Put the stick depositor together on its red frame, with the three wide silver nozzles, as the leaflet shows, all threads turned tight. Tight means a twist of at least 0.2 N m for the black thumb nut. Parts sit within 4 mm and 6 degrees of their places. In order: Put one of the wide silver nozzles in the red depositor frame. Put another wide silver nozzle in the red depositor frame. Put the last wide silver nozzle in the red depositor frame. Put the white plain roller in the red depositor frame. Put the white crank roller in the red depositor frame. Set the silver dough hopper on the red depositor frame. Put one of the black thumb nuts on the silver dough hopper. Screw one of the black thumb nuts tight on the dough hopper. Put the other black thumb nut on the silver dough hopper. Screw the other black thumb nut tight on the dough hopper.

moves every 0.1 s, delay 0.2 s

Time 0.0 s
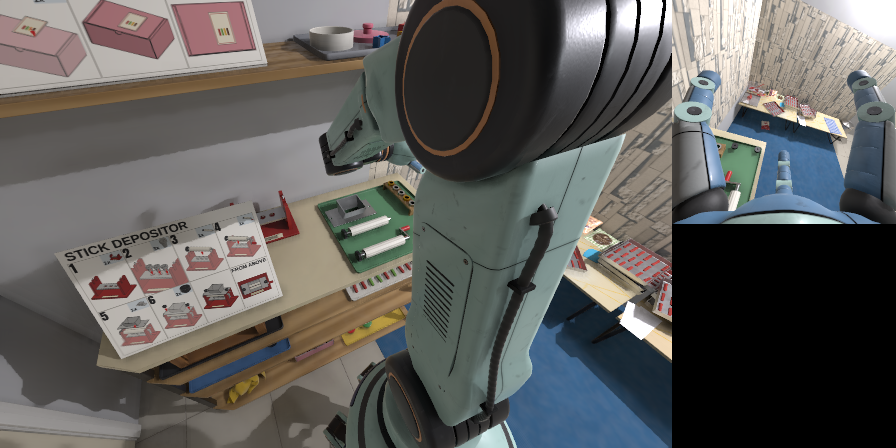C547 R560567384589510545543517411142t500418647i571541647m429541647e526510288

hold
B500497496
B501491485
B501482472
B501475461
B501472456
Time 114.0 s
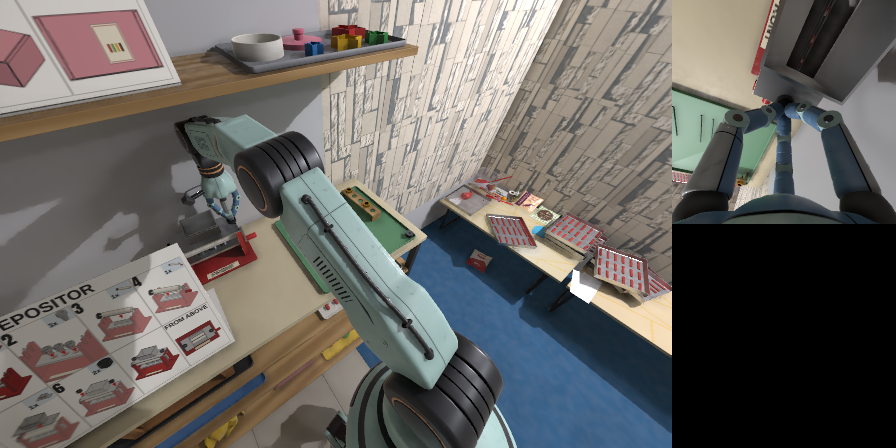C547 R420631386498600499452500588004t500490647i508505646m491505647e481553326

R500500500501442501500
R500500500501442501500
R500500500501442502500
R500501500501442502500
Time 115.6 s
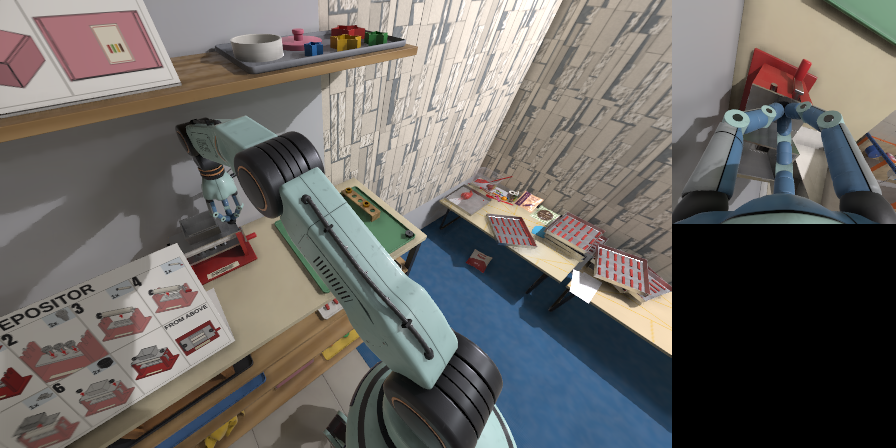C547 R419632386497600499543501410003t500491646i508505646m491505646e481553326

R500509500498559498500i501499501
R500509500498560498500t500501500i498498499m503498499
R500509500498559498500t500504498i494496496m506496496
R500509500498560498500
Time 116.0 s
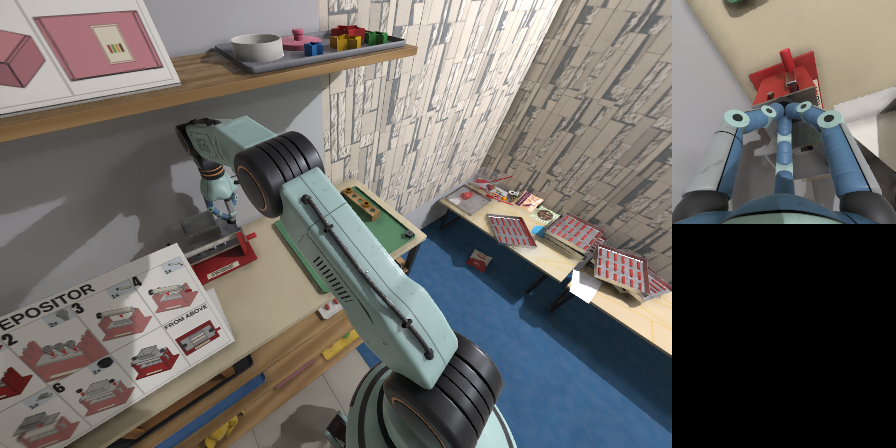C547 R419632386497600499473498404003t500491646i508505646m492506646e481553326

R501509500498560498500i495497498m505495497
R501508500498559498500t500504499i494496497m506494497
R501508499498559498500t500506497i491495495m509492495
R501508499498559498500
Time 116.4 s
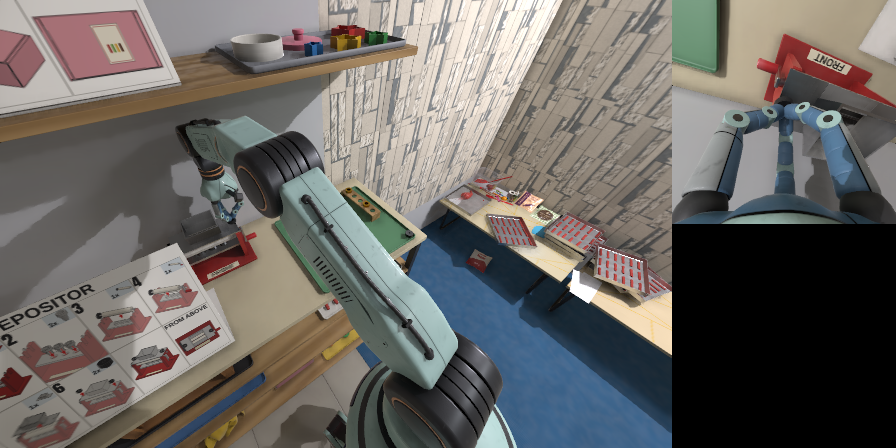C547 R419632386497600500405497469000t500493645i506504645m493507645e481553326

R501508499497559498500i492495495m508492495
R501508499497559498500t500504498i493496496m506493496
R501508499498559498500
R500508499498559498500
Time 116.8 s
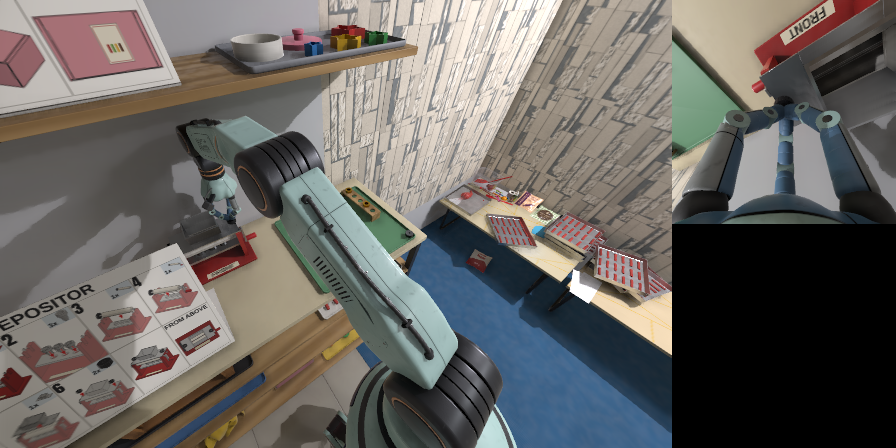C547 R419632386497600499416498554000t500494645i506504645m494506645e481553326

R500508499498559498500
R500508499498560498500
R500508499498560498500
R500508499498559498500m507493496
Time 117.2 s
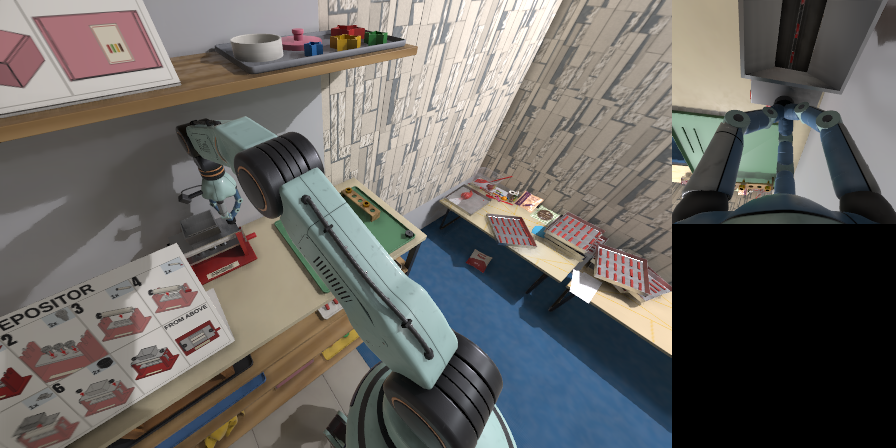C547 R420632386497600499487500599000t500493645i506503645m494506645e481553326

R500508499498558498500
R499508500499559498500
R499507500499556498500
R499501500499535499500
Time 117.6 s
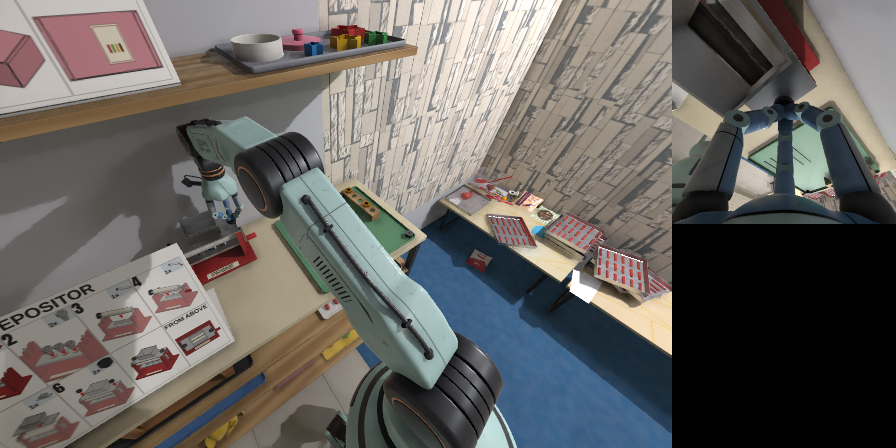C547 R420632386497600499568503574000t500493645i506503645m495505645e481553326

R500496501499509500500
R500495501500479501500m506495496
R500496500501455501500t500504498i493497496
R500499499501445501500t500498502i502502502m497500502
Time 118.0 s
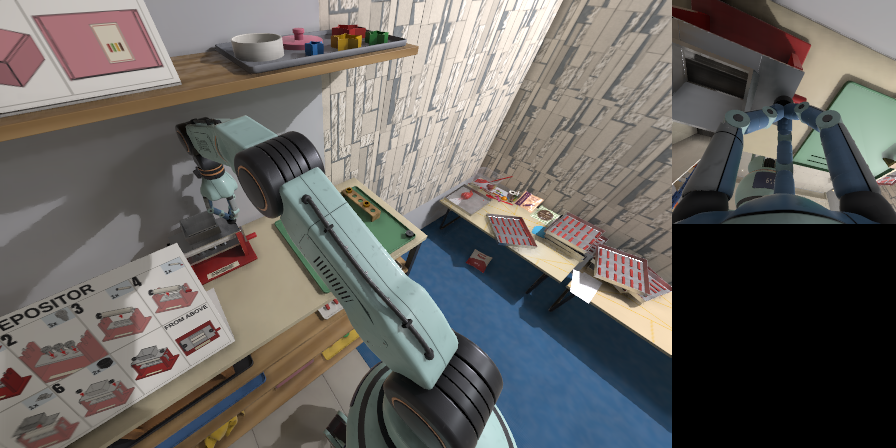C547 R420632386497600499591503542000t500493645i507503645m494504645e482553326

R500500500501443501500
R500501500501442502500
R500500500501442502500
R500500500501443501500
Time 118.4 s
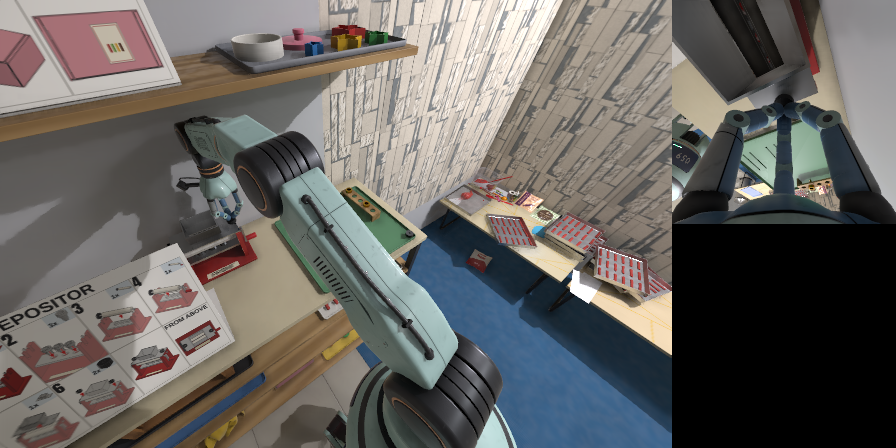C547 R420631386498600499526502597002t500491647i508505647m492504647e481553325

R500500500501442501500
R500501500500442501500
R500500500500442502500
R500501500501442502500
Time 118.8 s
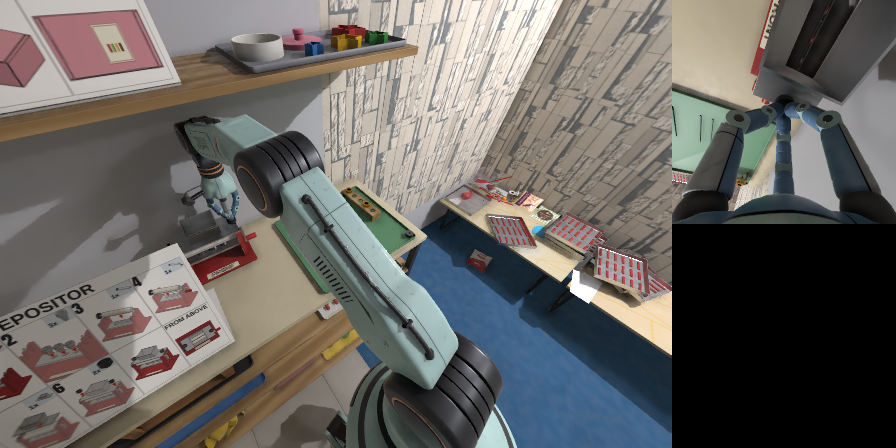C547 R420631386498600499452500588003t500491647i508505647m492504647e481553325

R500500500501441502500
R500500500501442501500
R500500500501443501500
R500501500501442502500
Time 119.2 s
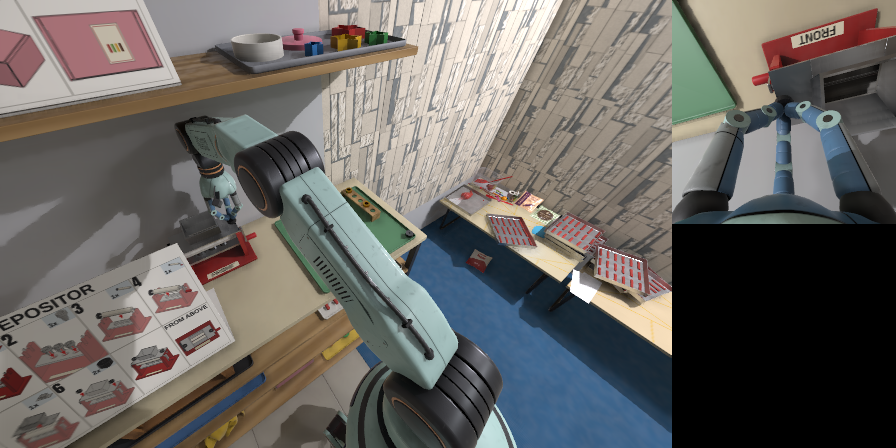C547 R420631386497600499400497508003t500491647i508505647m492504647e481553326

R500501500501442502500
R500500500501443501500
R500500499501442501500
R500500500501442502500
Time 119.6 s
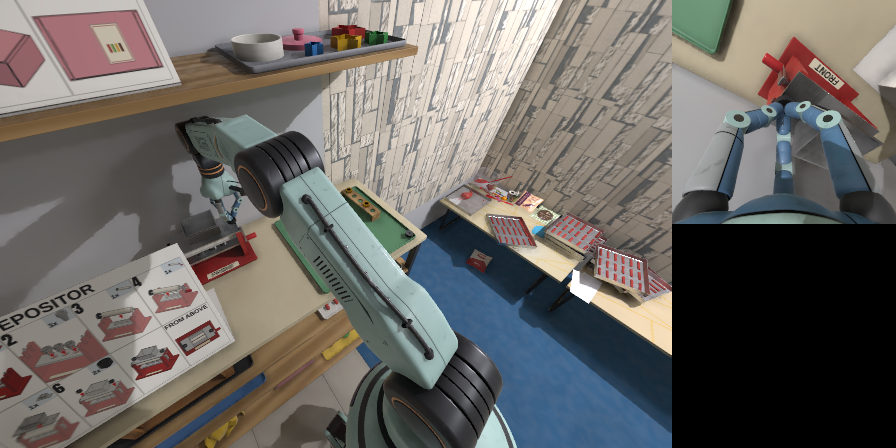C547 R420631386497600499430497429003t500491647i508505647m492504647e481553326

R500500500501442502500
R500500500501442502500
R500500500501446502500
R500500500501467501500
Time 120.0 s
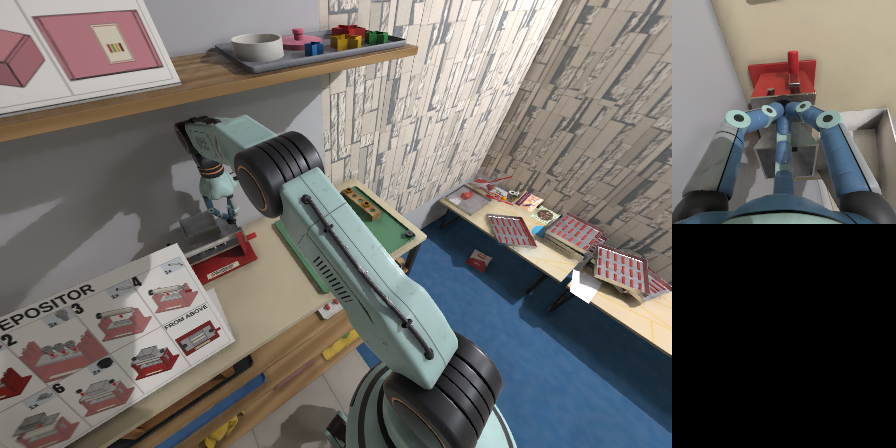C547 R420631386497600499510499401003t500491647i508505647m492504647e481553326

R500500500500488500500
hold
hold
R500507500
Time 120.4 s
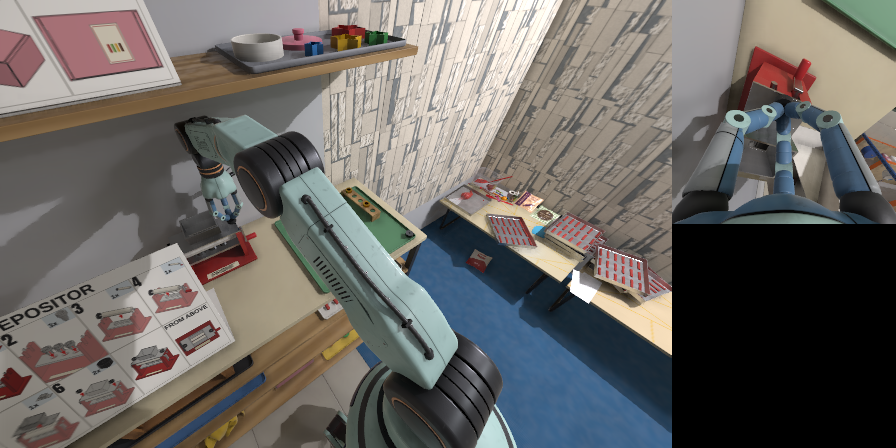C547 R420631386498600498549500413003t500491647i508505647m492504647e481553326

R501512500500505500500
R501510500500525499500
R500510500499546498500t500499500
R500510500498556498500
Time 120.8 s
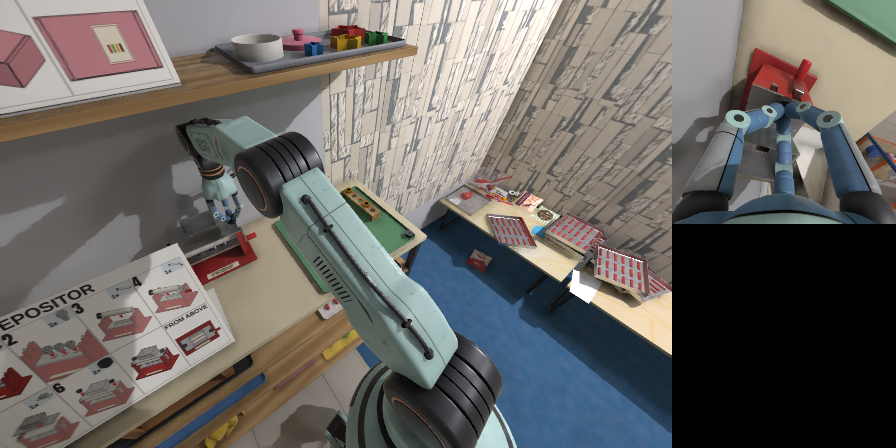C547 R419632386497600499542501409002t500491646i508505646m491504647e481553326

R500510500498558498500
R501509500498559498500t500499501m500501500
R501509500498560498500
R500509500498559498500
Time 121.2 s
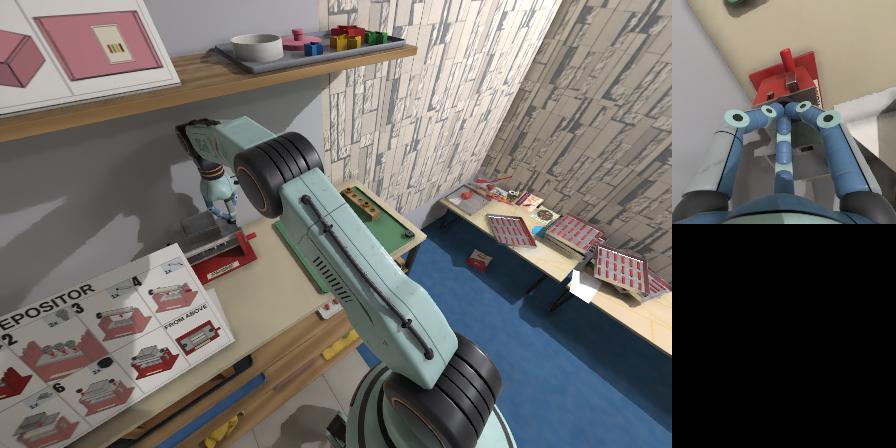C547 R419632386497600500463498407002t500491646i508505646m492504646e481553326

R500509500498559498500t500498501
R500509500498558498500
R500509500498559498500t500497502i500500501
R501509500498559498500
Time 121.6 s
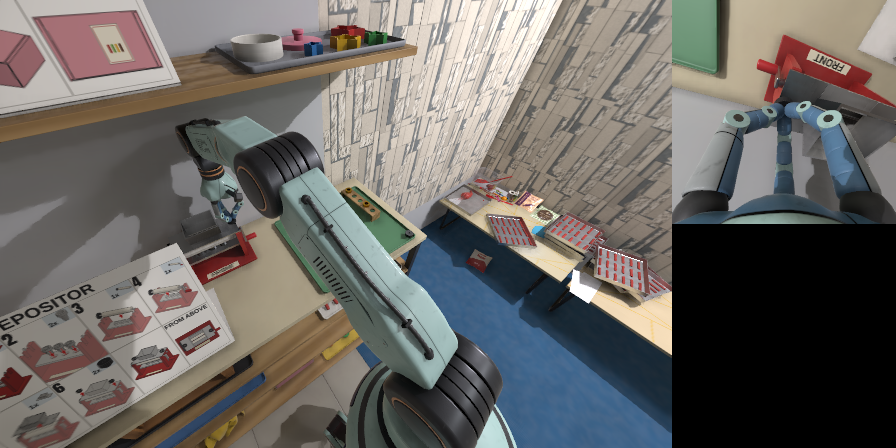C547 R419632386497600499405497470002t500492646i508505646m492505646e481553326

R501509500498559498500m500499501
R500510500498559498500t500496502
R500510500498558498500m499499501
R501510500498559498500t500496502
